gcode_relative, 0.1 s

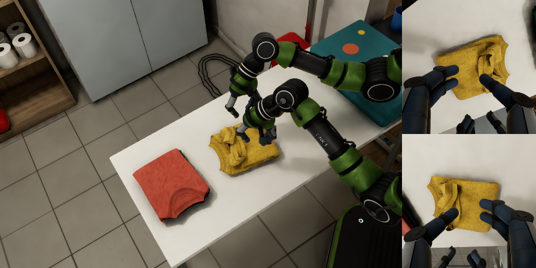R 640 -69 123, 0 10 -99, -65 -76 -8, 33, tips 0 -25 146, 12 25 147, -12 24 146. L 569 26 123, 11 -3 -99, 94 33 9, 32, tips 0 25 145, 12 -24 146, -12 -24 146. Base. Camera 360 689 1136, 30 -50 -81, -92 -37 -12

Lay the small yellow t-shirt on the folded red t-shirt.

T1 G91 G1 X-4.3 Y-3.9 Z-0.7 A0.5 B-0.6 C0.1 S32.7
T2 G91 G1 X-5.8 Y-4.2 Z-0.4 A0.4 B-0.7 C0.8 S32.0
